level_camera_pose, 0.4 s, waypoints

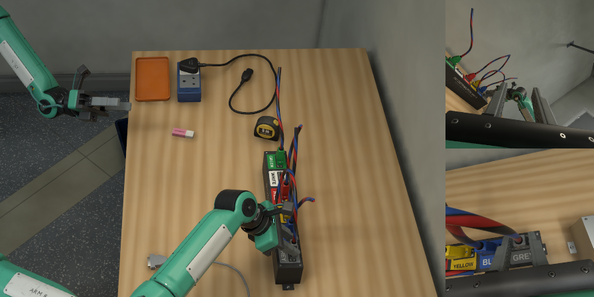R 193 1315 867, 66 75 4, 5 0 -100, 27. L -223 1181 1181, 88 -33 -34, -46 -75 -47, 40. Camera 1429, 2 75 66, 100 -2 0
R548829467566575504505500400027 L444795545588467466454425453040

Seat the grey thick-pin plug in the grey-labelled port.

R549830467565576504505500400017 L445796545588467466454425453040
